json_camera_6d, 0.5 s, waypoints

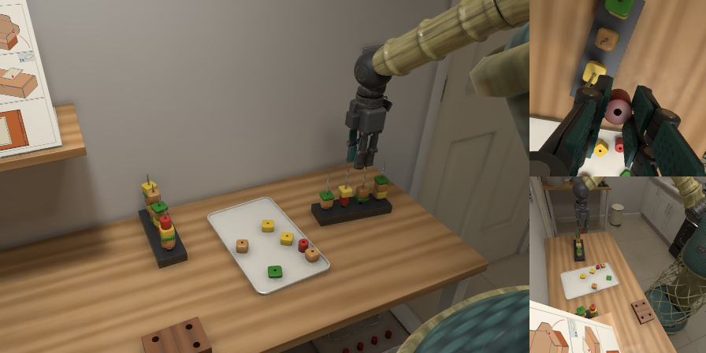R 241 -48 1176, -2 84 55, 38 51 -77, 22. Base. Camera 814, 1 -83 -55
{"arm": {"position": [0.241, -0.048, 1.176], "rotation": [0.924, -0.197, 0.328, 0.382, 0.514, -0.768], "gripper": 0.022}, "base": [0.000, 0.000, 0.000]}

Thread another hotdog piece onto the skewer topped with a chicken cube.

{"arm": {"position": [0.281, -0.078, 1.217], "rotation": [0.954, -0.156, 0.255, 0.299, 0.536, -0.790], "gripper": 0.021}, "base": [0.000, 0.000, 0.000]}
